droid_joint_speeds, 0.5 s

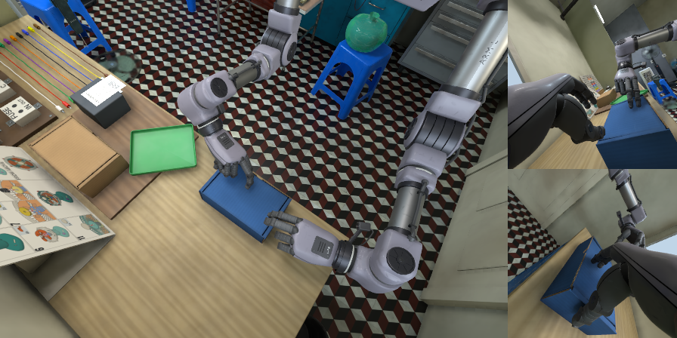R joints 14 -6 93 42 -88 -91, 517 -81 870, 33 21 -92, -5 98 20, 96, tips 15 -12 123, 26 104 124, 5 106 126, -11 40 66, -27 38 59. L joints 32 9 60 90 -84 -78, 579 105 937, 5 -72 -69, -24 67 -70, 45, tips 15 -17 124, 23 -77 126, 5 -77 126, -11 -40 66, -27 -38 60. Torso joints 521. Base. Camera 748 111 1506, -39 -21 -89, -58 81 6

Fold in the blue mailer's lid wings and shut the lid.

[0.03, -0.02, 0.19, -0.02, -0.17, 0.14, 0.16, 0.000, 0.027, 0.003, -0.001, 0.001, -0.002, 0.000, -0.016, 0.000, 0.000, 0.000, 0.000, 0.000, 0.000, 0.000, 0.01, 0.00, -0.02, 0.00, 0.00, -0.01, 0.53, 0.000, 0.000, 0.000, 0.000, 0.000, 0.000, 0.000, 0.000, 0.000, 0.000, 0.000, 0.000, 0.000, 0.000, 0.000, 0.000, 0.000, 0.000, 0.000]
